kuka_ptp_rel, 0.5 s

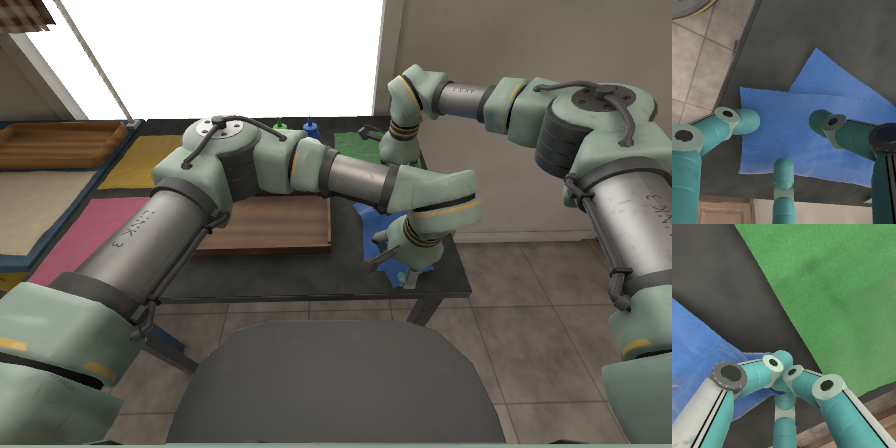R joints 95 18 -108 63 -108 88 -103, 642 -146 31, 9 -1 -100, 51 -86 5, 10, tips 0 -1 146, -13 1 140, -20 13 145. L joints 87 -7 -94 102 -145 113 132, 399 -131 40, 26 0 -97, 48 87 13, 46, tips 0 31 146, 27 -15 146, -27 -16 146. Torso joints 279. Base. Head 0 50. Camera 104 -2 509, 64 0 -77, 0 -100 0

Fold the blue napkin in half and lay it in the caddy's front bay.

R: PTP_REL {A1 0.00, A2 0.05, A3 0.01, A4 0.05, A5 0.00, A6 -0.02, A7 0.00}
R: GRIP(11.0)
L: PTP_REL {A1 -0.72, A2 0.00, A3 -0.55, A4 -0.08, A5 -0.59, A6 -0.40, A7 0.27}
